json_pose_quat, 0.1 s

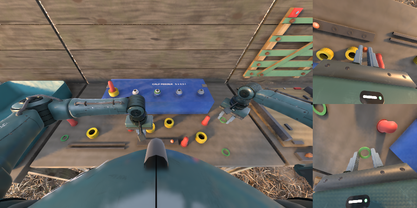R 438 -381 64, 1 1 -100, 70 71 1, 36. L 351 72 74, 1 1 -100, 0 100 1, 15. Base. Head 0 48. Camera 108 0 555, 67 0 -74, 0 -100 0
{"right": {"position": [0.438, -0.381, 0.064], "rotation": [0.002, 0.381, 0.925, 0.007], "gripper": 0.036}, "left": {"position": [0.351, 0.072, 0.074], "rotation": [0.007, -0.002, 1.000, 0.007], "gripper": 0.015}, "base": [0.000, 0.000, 0.000], "head": [-0.001, 0.835]}

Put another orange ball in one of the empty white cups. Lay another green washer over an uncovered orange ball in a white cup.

{"right": {"position": [0.445, -0.377, 0.112], "rotation": [0.000, 0.381, 0.924, 0.007], "gripper": 0.027}, "left": {"position": [0.393, 0.081, 0.101], "rotation": [0.003, -0.002, 1.000, 0.007], "gripper": 0.012}, "head": [0.000, 0.833]}
